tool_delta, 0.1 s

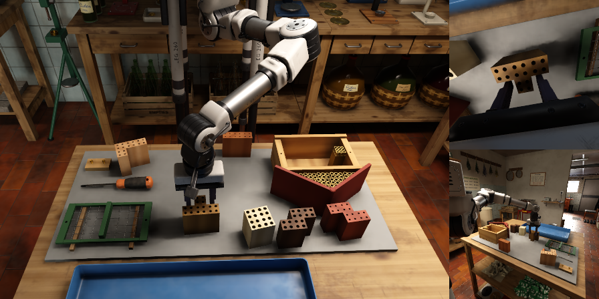R -44 671 540, 0 100 0, -99 0 -11, 47. Base. Camera 754, 2 67 74, 100 -2 0

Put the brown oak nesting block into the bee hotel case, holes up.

R500500507500500500500 B500500500
